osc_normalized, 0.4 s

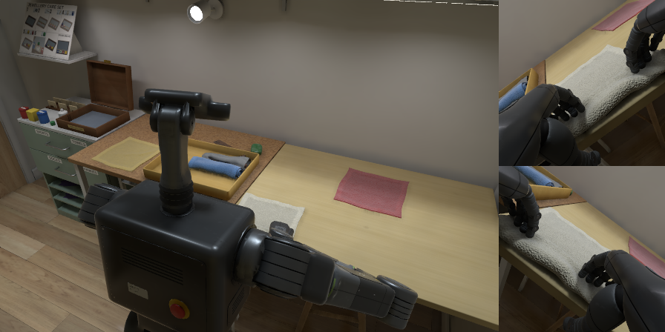R 392 -83 765, 24 17 -96, 95 15 26, 62, tips 15 8 124, 21 85 125, 4 86 126, -12 86 122, -28 88 109. L 395 60 766, 24 -17 -95, -95 16 -27, 62, tips 15 -8 125, 21 -85 125, 4 -85 125, -13 -86 122, -27 -88 109. Base. Camera -392 -356 1602, 77 35 -54, 41 -91 -1

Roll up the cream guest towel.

[-0.056, 0.000, -0.048, -0.003, -0.328, 0.009, -0.29, 0.000, 0.000, 0.000, 0.000, 0.000, 0.000, 0.000, 0.000, -0.007, 0.000, 0.000, 0.000, 0.000, 0.000, 0.000, -0.057, 0.006, -0.047, 0.010, -0.325, -0.010, -0.26, 0.000, 0.000, 0.000, 0.000, 0.000, 0.000, 0.001, 0.006, 0.003, 0.000, 0.000, 0.000, 0.000, 0.000, 0.000, 0.000, 0.000, 0.000]
